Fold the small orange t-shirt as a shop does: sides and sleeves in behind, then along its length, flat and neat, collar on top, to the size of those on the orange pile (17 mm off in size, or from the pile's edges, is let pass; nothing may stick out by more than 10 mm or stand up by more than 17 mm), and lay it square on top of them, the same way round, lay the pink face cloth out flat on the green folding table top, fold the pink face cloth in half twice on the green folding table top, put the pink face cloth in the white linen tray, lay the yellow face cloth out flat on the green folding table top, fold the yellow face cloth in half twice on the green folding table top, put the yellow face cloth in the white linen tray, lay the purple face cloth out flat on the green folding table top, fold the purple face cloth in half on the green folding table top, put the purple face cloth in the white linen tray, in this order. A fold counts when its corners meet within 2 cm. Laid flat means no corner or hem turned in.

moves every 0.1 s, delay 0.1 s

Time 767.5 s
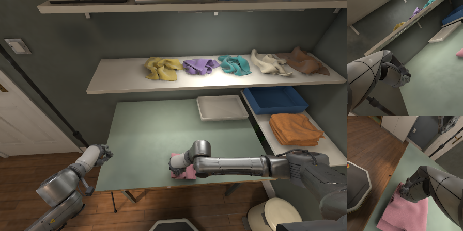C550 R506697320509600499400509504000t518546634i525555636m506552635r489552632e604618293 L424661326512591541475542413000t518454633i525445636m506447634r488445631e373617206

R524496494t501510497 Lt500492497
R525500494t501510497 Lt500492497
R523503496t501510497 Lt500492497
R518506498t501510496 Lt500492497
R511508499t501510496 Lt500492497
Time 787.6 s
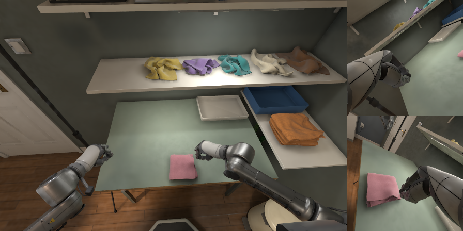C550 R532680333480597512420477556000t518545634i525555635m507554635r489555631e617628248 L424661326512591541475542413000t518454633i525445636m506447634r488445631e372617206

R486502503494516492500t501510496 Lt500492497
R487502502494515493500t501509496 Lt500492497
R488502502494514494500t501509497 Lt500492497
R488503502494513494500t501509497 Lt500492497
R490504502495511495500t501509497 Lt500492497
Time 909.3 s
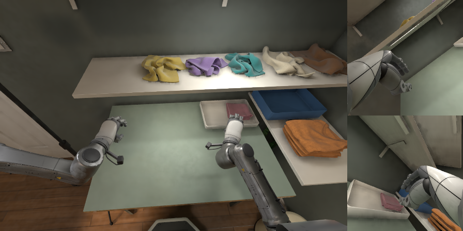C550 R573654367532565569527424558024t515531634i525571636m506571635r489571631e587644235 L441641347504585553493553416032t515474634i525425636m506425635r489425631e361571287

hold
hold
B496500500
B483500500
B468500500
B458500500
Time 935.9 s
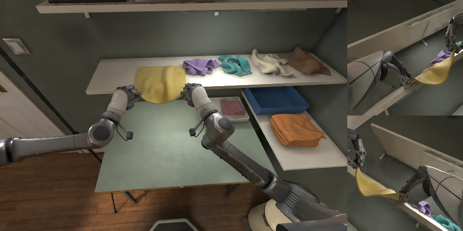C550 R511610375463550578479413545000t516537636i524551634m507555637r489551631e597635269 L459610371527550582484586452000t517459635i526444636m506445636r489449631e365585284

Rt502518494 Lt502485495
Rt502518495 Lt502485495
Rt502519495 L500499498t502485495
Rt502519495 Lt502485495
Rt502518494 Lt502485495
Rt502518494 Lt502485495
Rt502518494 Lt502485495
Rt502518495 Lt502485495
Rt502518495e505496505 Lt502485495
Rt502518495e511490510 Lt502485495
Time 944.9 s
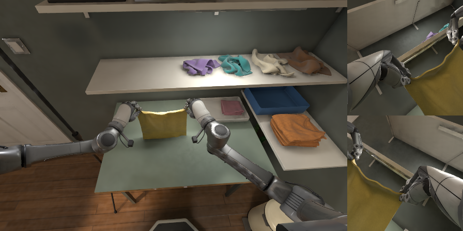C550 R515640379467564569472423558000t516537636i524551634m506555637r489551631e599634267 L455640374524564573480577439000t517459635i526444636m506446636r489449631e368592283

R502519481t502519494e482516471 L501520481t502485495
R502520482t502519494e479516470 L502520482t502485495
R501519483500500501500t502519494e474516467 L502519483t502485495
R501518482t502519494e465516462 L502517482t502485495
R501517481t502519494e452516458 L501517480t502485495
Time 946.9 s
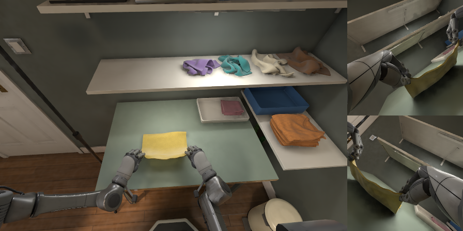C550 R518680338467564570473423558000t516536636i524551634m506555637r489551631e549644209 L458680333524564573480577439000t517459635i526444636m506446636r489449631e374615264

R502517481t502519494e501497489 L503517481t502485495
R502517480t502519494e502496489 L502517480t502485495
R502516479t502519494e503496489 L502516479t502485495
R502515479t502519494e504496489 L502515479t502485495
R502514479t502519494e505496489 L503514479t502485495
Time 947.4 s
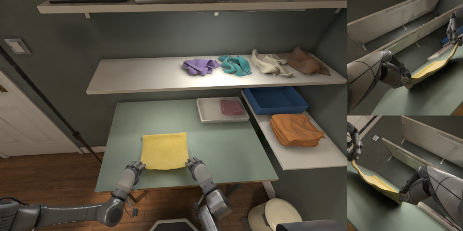C550 R518689327467564570473423558000t516537636i524551634m506555637r489551631e549642203 L458690323524564573480577439000t517459635i526444636m506446636r489449631e377621259

R503513478t502519494e506496488 L503512478t502485495
R502512478t502519494e506496488 L502511477t502485495
R502510478t502519494e507495488 L502509478t502485495
R502508480t502519494e508495489 L502508480t502485495
R502506483t502519494e507496491 L502506484t502485495
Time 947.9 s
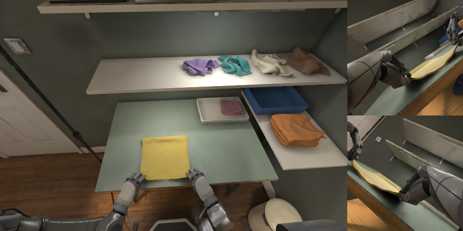C550 R519696317467564570473423558000t516537636i524551634m506555637r489551631e552639196 L459695312524564573480577439000t517459635i526444636m506446636r489449631e379625253

R502504488t502519494e506497493 L502504487t502485495
R501503493t502519494e504498496 L501502492t502485495
R501501497t502519494 Lt502485495
Rt502519494 Lt502485495
Rt502519494 Lt502485495
Rt502519494 Lt502485495
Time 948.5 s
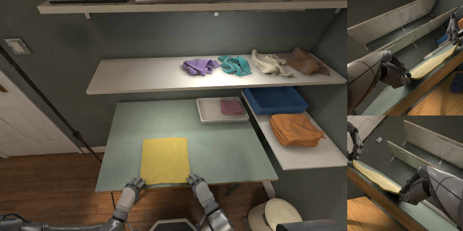C550 R519698311467564569473423558000t516537636i524551634m506555637r489551631e555638193 L459698307524564573480577439000t517459635i526444636m506446636r489449631e380626250

Rt502519494 Lt502485495
Rt502519494 Lt502485495
Rt502519494 L501500500t502485495
R502500499t502519494 Lt502485495
Rt502519494 Lt502485495
R501500500t502519494 Lt502485495
Rt502519494 Lt502485495
Rt502519494 Lt502485495
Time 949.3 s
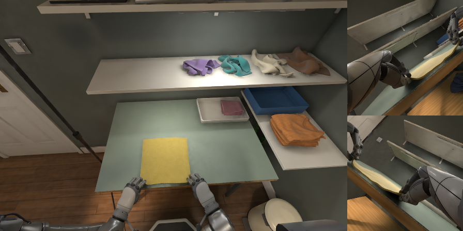C550 R520698311467564569473423558000t516537636i524551634m506555637r489551631e555638194 L460698307524564573480577439000t517459635i526444636m506446636r489449631e380626250

R501499499t502516495i499497499m500496497r500503501 Lt501488496i498507497m500502498r500497500
Rt500505497i501508501m500506498r500510501 L501498499t500499498i499497500m500492500r500488501
R501498498t499494498i501518502m500515499r500522502 L500497498t498510499i500488500m500486500r500482501
R501496497t498490499i501519501r500517500 L500497497t498513499i500486499m500487499r500482500
R502496495t498489500i500516499m500513499r500509499 L499497495t498513500i499485499m500488500
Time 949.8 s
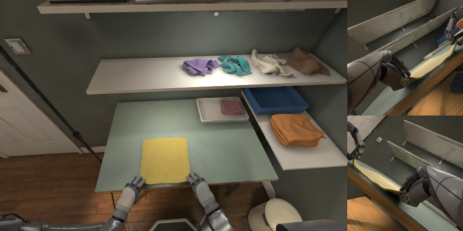C550 R520698311467564569473423558006t516538634i525559636m507561636r489562632e555638193 L459698307524564573480577439005t517461634i525440636m506438636r489438632e380626250

R504497493i499507499m500507499r500505499 L499497493t499506500i499492500r500494499
R505499492t500499500 L498498491
R505500491 L498499490
R506499489 L497499488
R506498487 L497498487
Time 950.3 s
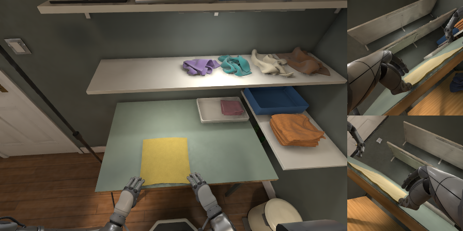C550 R521697307467564569473423558030t515528634i524574635m507574635r489575632e556636190 L458697303524564573480577439030t515473634i525426636m506426636r489426631e379625248

R506496488 L497496487
R506493489 L497493488
R505490491 L497490491
R504487494 L499486494
R502489496 L500488496e494494501
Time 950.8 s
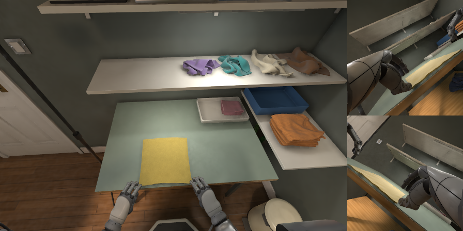C550 R524694302467564569473423558030t515528634i524574635m507574635r489575632e558633185 L456694297524564573480577439030t515473634i525426636m506426636r489426631e376623245

R501494498 L500494498500500500500
hold
L501500500
R501500500
hold
hold
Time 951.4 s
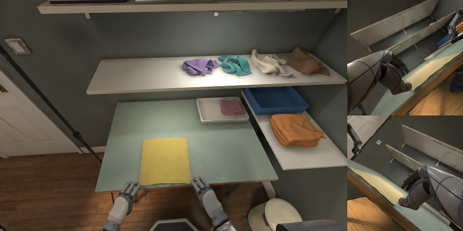C550 R524691301467564569473423558030t515528634i524574635m507574635r489575632e559632183 L456691296524564573480577439030t515473634i525426636m506426636r489426631e374622245

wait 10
L501500500497499501500t499503500i500497500m500497500r500496500
L502502501494497502500t499506500i500493500m500493500r500493500
L503504501492496503500t498509500i500490500m500490500r500490500
L503504502491495503500t498511500i500489500m500489500r500490500
L503505504490495503500t498510500i500491500m500491500r500491500
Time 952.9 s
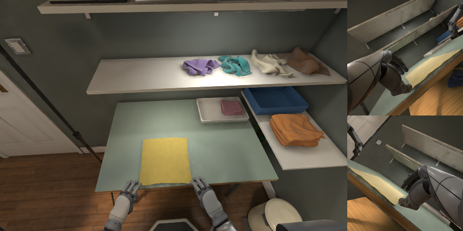C550 R524691301467564569473423558030t515528634i524574635m507574635r489575632e559632183 L456692297520570568480571432043t514478634i525419636m506419636r489419631e374622244

L504506505490495502500
L504507508490495502500
L505508512489495503500
L506508513490495502500
L506509513491496502500e507505509
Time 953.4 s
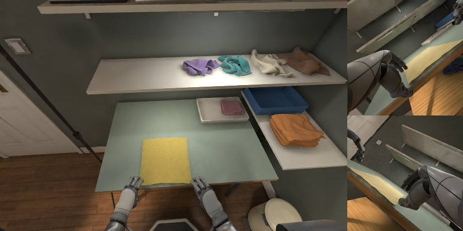C550 R524691301467564569473423558030t515528634i524574635m507574635r489575632e559632183 L457697300510583554485555418061t512488634i525411636m506411636r489410631e375624243

L504511510494498501500
L503512507497499501500
L501512504
L501511501
L501509500
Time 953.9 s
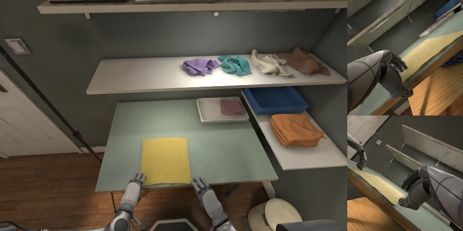C550 R524691301467564569473423558030t515528634i524574635m507574635r489575632e558632182 L459703305507588546487547412061t512488634i525411636m506410636r489410631e379626246

L501507500
L501504499
L501501498
L501501497
L501501495
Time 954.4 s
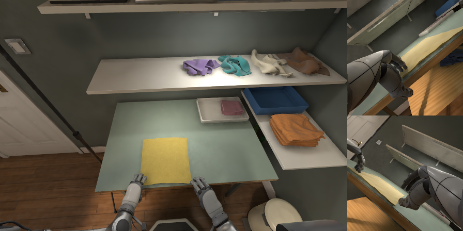C550 R524691301467564569473423558030t515528634i524574635m507574635r489575632e559632183 L459707305507588547487547413062t512488634i525410636m506409636r489410631e381628246

L500500492
L500500489i500502499
L500500489m500503499
L501500489i500502500m501504499
L501500489i500502500
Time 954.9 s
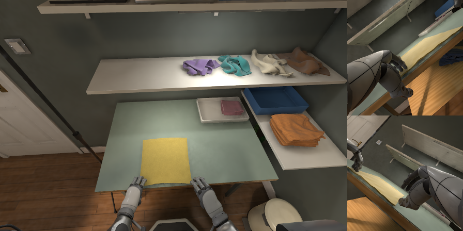C550 R524691301467564569473423558030t515528634i524574635m507574635r489575632e558632183 L459707301507588547487547413064t512488634i525409635m506407636r489410631e380628243

L500500489i500503500m500505499
L500500490e499499499
L500500491m500505499
L500500493m500505499
L500500494
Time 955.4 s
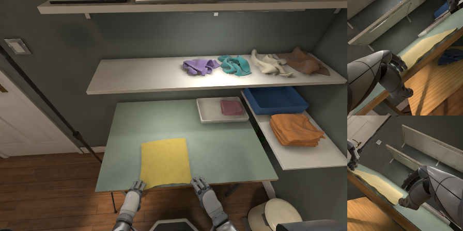C550 R524691301467564569473423558030t515528634i524574635m507574635r489575632e558632183 L459707296507588547487547413063t512489634i525409635m507409635r489410631e380628241

L500500495m500505500
Li500503501
L500497498
L501494499
L501490499
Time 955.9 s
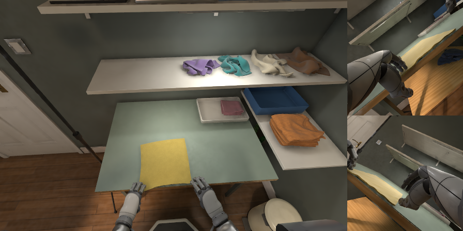C550 R524691301467564569473423558030t515528634i524574635m507574635r489575632e558632183 L459706295507588546487547413062t512489634i525410636m507411635r489410631e380627240

L501485500i500499500m500499501
L501481500m500497501
L501479500i500498499m500497500
L500486500
hold
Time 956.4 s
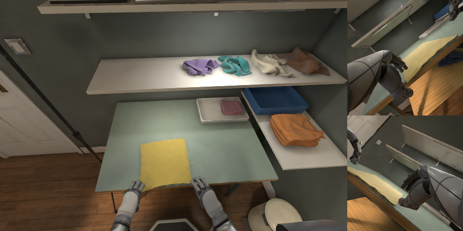C550 R524691301467564569473423558030t515528634i524574635m507574635r489575632e558632183 L459698295507589546487546412061t512489634i525411636m507411636r489410631e376625239

hold
hold
hold
R499495507497501499500t500499500 L500494506499499500500t500498500i500502500m500502500r500502500e498498506
R497490516494503497500 L499488513t501495500i500506500m500505500r500505500e496496510
R495487524491504496500 L498484521497498501500t501492500i500509500m500508500r500508500e495494511
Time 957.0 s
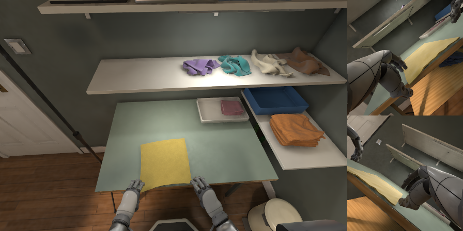C550 R524691301467565569473424558030t515528634i524574635m507574635r489575632e558632183 L459697295507589546487546412062t512489634i525410635m507410635r489410631e375624240

R494485529489505496500 L498481526496497501500t502490500i500510500m500510500r500510500e495494513
R493485531488506495500 L499481527496497500500t502489500i500510500m500510500r500510500e496494515
R494486531488506495500 L499482528495497500500t500498500i500501500m500501500r500505500e497494516
R494487531489505496500 L498485528495497501500t500494499i499503500m500502500r500504500e499495518
R494490531489505496500 L498488529495497501500t500499500i500502500m500503500e501496519
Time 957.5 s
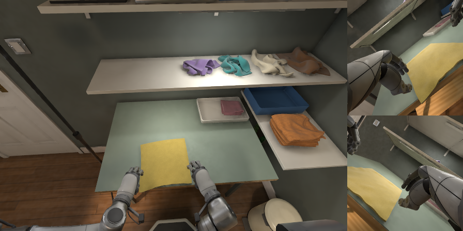C550 R521684317480581556473441576031t515527634i524574635m507574635r489575632e558636190 L457687309504592539492539408036t514476634i525424635m507423635r489423631e373621248

R494493531488505496500 L499492528495497501500t500501500i500499500m499500500e502497520
R494495531488504496500e510517546 L499494529494497501500t500496500i500502500m500501500e504497521
R494498532488504496500e517515554 L499496530493496500500t500499500i500501500m500501500e506497523
R494499534488504496500e519513562 L500498531493495500500t500498500i500501500m500501500e507497525
R493501535487504497500e518509567 L501501533491495500500t500494499i500503500m500503500e509497528
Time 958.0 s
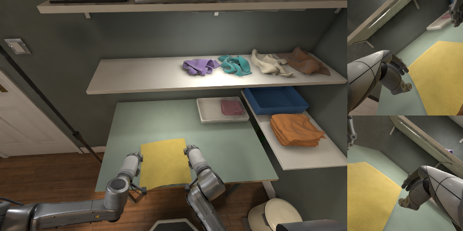C550 R518681334490592537477461589031t515527634i524574635m507574635r489575632e564645214 L456684325501596528497528404031t515473634i525425635m507424635r489425631e375618259

R493503535486505497500e515505572 L500502534490495500500t500500501i500501500m500501500e510495530
R493505536485505497500e511499573 L500502535490495500500t500501500e511494530
R493506536486504498500e508494572 L500503534489495500500i500499500e513494530
R493506534487504498500e507489567 L500505533490495500500e514494529
R494507532488504498500e500487560 L500506532491495500500t500501500e515494528
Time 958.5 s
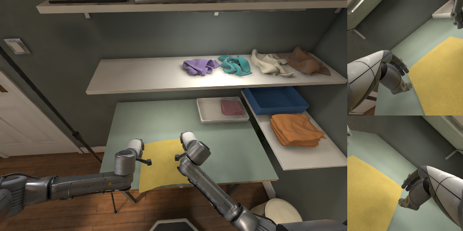C550 R513685353497599512484487598031t515527634i524574635m507574635r489575632e571647251 L455686343500600509507509401030t515472634i525426635m507426635r489425631e380616274

R496509529491503498500e499486552 L499506530493496500500e514495524
R497511526493502499500e497487542 L500508526495497499500e514497520
R498513523496501500500e493490529 L499511522497498500500
R498516519e491493520 L499515518
R499520513e496494515 L499519513
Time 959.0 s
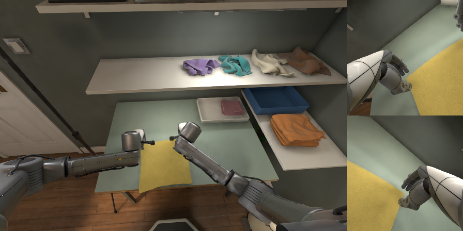C550 R511691368501600496489504599031t515527634i524574635m507574635r489575632e569640276 L455691358501600496513495401031t515473634i525426635m507426635r489425631e388614286

R500522507e500494513 L500522507
R500519503e500496508 L500519502
R500513499 L501513499
R500506498 L501506499
hold
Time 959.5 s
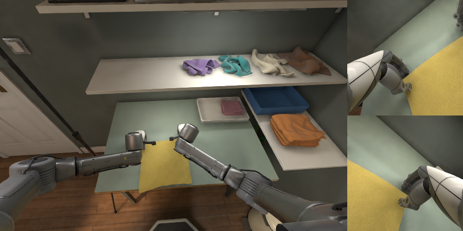C550 R511702373500600496489504599031t515527634i524574635m507574635r489575632e569638281 L455702362500600495513495401031t515473634i525426635m507426635r489425631e394617286

R500500499500500500500
hold
R500500499t500501500i500499500m500499500r500498500 L500500499t500499500i500501500m500502500r500501500
R501501497t501504500i500495500m500496500r500494500 L501501497t501496500i500504500m500505500r500505500
R501502495 L501501496
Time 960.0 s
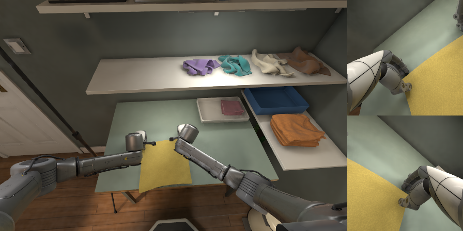C550 R511702373501600496489504599031t515527634i524574635m507574635r489575632e568638281 L455702363500600496513496401031t515473634i525426635m507426635r489425631e394618286

R501502495i500495500m500496500r500494500 L501502495t501496500i500505500m500505500r500505500
R500502495t500503501i500494500m500496501r500494500 L501502495t501496500i500505500m500505500r500505500
R500502494t500502501i500494500m500496501r500494500 L501502494i500505500m500505500r500505500
R501502494t500503500i500493499m500495500r500494500 L502502493t501496500i500507499m500505500r500505500
R501502494t501504500i500493499m500494499r500494500 L502502493t501496500i500508499m500505500r500505500
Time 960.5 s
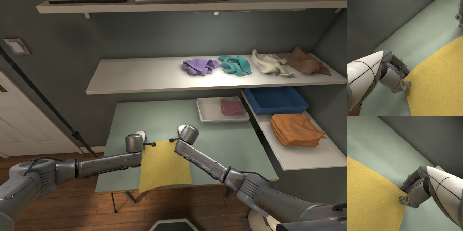C550 R511702371500600496489504599018t516534634i525567636m507568636r489564632e569639280 L455702361500600496514496401020t516468634i525428636m506435635r489434631e393618285

R500502494i500494499m500494499r500494500 L501502494i500508500m500505500r500505500
Rt500502501i500495500m500494500r500494500 Lt500498501i500506500m500506500r500505500
Rt500502500i500495500m500494499r500494500 L501502496t500498500i499508499m500507499r500505500
Rt501503500i500495500m500493499r500494499 Lt501496501i499510499m500508499r500505500
R501502497t501505500i500493499m500492498 L500502497t501496500i499508499m500508498r500505500
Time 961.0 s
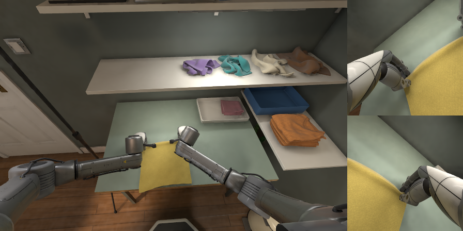C550 R511702370500600496488504599007t517539634i525560636m507564637r489555632e569639279 L455702360500600497514497401008t516463634i525436636m507439637r489442631e393619285

Rt500501500i500493499m500497498 Lt500497500i500509499m500503498r500505500
Rt500503499i499496499m499495498 Li500508498m499505498
Rt501508498i498494498m499493498 Lt501493498i499506498m499506498
Rt501512497i498493497m500492498 Lt501488497i498507497m500506498
Rt502514496i498493497m500493497 Lt502485495i497508496m500506497
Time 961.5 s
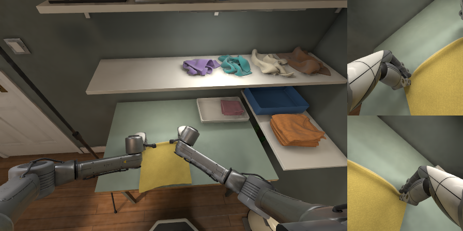C550 R511702370500600496488504599003t517539635i525555636m506561637r489551631e569639279 L455702360500600496513496401002t516462635i526444636m506443636r489448631e393619285

Rt502515495i498493497m500493496 Lt502486496i498508497
Rt502515495 Lt501486496
Rt502515495m500495498 Lt501487496
Rt502514496 Lt501487496m499506498
R502500497t502514496 L500499498t501487496i498509497
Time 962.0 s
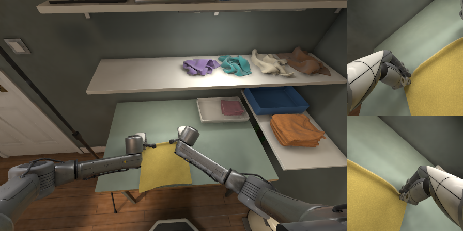C550 R511702370500600496488504599000t517540635i525554636m507556635r489551631e569639279 L455702360500600496513496401000t517460635i526443636m507444636r489448631e393619285

R502495496t502515496 L500494496t501487496
R502490494t502515495 L500489494t501486496
R502485493t502515495i498492497 L500485493500500500500t501487496
R502483491t502515495m499496498 L501483492t501488496m500506497
R501483491501500500500t502515495 L502483491t501489496e492493501
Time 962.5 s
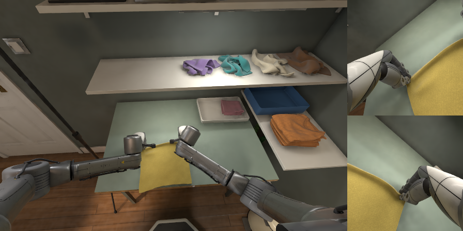C550 R511697367500600496489504599000t517540635i525554635m507556635r489551631e571640276 L455697357501600496514496401000t517457634i525449635m506445637r489448631e390617283

R501484490502500500500t502515495 L501484490502501500500t501489496e492494499
R502485489504499500500t502515495 L501485489504501501500t501489496e492498495
R502486487506498501500t502515495 L502486487506502501500t501489496e493501492
R502487486507498501500t502515495 L503487487507502501500t501489496e493501490
R501490488506498501500t502515495 L502490488506501501500t501489496
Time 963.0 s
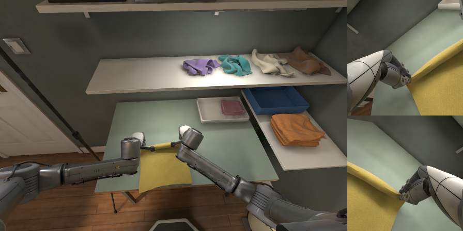C550 R512689361499600504487496599000t517540635i525554636m506556635r489551631e576641271 L456689351500600503511503401000t517457634i525448635m506445637r489448631e385616281

R501494492504499501500t502515495 L502493491504501500500t501489496
R501497496t502515495 L501497496502501500500t501489496
Rt502515495 Lt501489496
Rt502515495 Lt501489496
Rt502515495 Lt501489496
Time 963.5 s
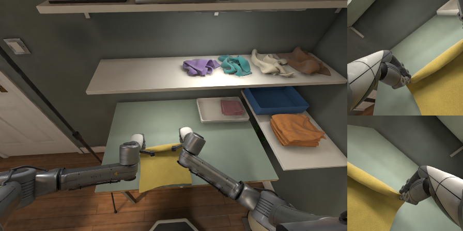C550 R512687359498600509486491599000t517540635i525554636m506556635r489551631e578642266 L456687349499600509510509401000t517457634i525448635m506445637r489448631e384616278

Rt502515495 Lt501489496
Rt502515495 Lt501489496
Rt502515495 Lt501489496
Rt502515495 Lt501489496
Rt502515495 Lt501489496
Rt502515495 Lt501489496
Rt502515495 Lt501489496
Rt502515495 Lt501489496
Rt502515495 Lt501489496
Rt502515495 Lt501489496
Rt502515495 Lt501489496
Rt502515495 Lt501489496
Rt502515495 Lt501489496
Rt502515495 Lt501489496
Rt502515495 Lt501489496
Rt502515495 Lt501489496
Rt502515495 Lt501489496
Rt502515495 Lt501489496
Rt502515495 Lt501489496
Rt502515495 Lt501489496
Rt502515495 Lt501489496
Rt502515495 Lt501489496
Rt502515495 Lt501489496
Rt502515495 Lt501489496
Rt502515495 Lt501489496
Rt502515495 Lt501489496
Rt502515495 Lt501489496
Rt502515495 Lt501489496
Rt502515495 Lt501489496
Rt502515495 Lt501489496
Rt502515495 Lt501489496
Rt502515495 Lt501489496
Rt502515495 Lt501489496
Rt502515495 Lt501489496
Rt502515495 Lt501489496
Rt502515495 Lt501489496
Rt502515495 Lt501489496
Rt502515495 L501499498t501489496
R501496495502500500500t502515495 L501496494502500500500t501489496
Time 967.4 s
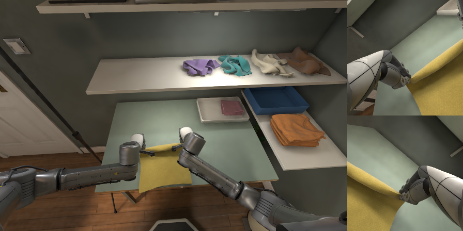C550 R512687359498600509486491599000t517540635i525554636m506556635r489551631e578642266 L456687349499600508510508401000t517457634i525448635m506445637r489448631e384616278

R501491489505500501500t502515495 L501492489505500500500t501489496
R502488482507500502500t502515495e510503483 L502488483507500500500t501489496
R503487478508500502500t502515495 L503487478508501500500t501489496
R503489477509500502500t502515495 L503488476510501501500t501489496
R503491477510499501500t502515495 L503491477510501501500t501489496e496505483
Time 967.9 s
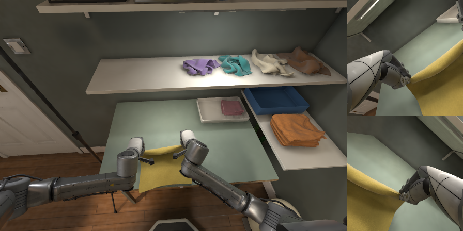C550 R513681352496598520486480597000t517540635i525554636m506556635r489551631e582643259 L457681342499598520509520402000t517457634i525448635m506445637r489448631e381618272

R502494477511499501500t502515495 L503494477510501501500t501489496e497505483
R502496477511500502500t502515495 L503497477510501500500t501489496e498507481
R502499477511500503500t502514495 L503499476511501500500t501489496e498508480
R503502476511500502500t502514495 L503502475512502501500t501489496
R503505475512499502500t502514495 L503505475512502501500t501489496
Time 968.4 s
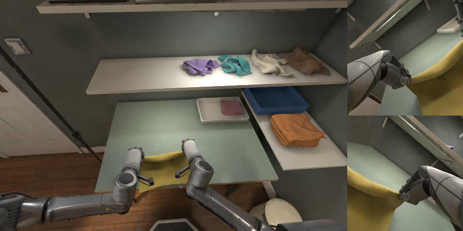C550 R514679341493592539487461591000t517540635i525554636m506556635r489551631e585645241 L458679330499592539507539408000t517457634i525448635m506445637r489448631e380622262

R503507475513499502500t502514496 L503507475513502501500t501489496
R502509475513498502500t502514496e503496467 L503509475513502501500t501489497e504509483
R502511475512498502500t502514496e507495476 L503511475512502500500t501489497e505508486
R502513477511498503500t502514495 L503512477511502500500t501489497
R502513478510498503500t502514495 L503512478510501501500t501489496
